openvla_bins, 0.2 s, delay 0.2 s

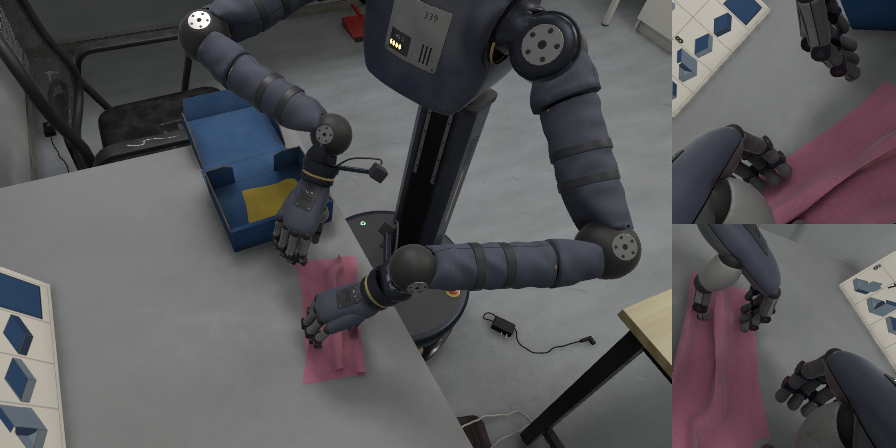R -52 46 958, -6 64 77, -45 67 -59, 40, tips 15 19 125, 21 74 125, 4 74 125, -12 74 122, -28 77 109. L -4 181 903, -7 63 77, 99 -3 11, 41, tips 15 -19 124, 21 -75 125, 4 -75 125, -13 -76 122, -28 -77 109. Base. Camera 1633, 6 -64 -77

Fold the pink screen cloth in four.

128 128 128 128 128 128 107 128 128 128 128 128 128 128 128 128 128 128 128 128 128 128 128 128 128 128 128 128 110 128 128 128 128 128 128 128 128 128 128 128 128 128 128 128 128 128 128
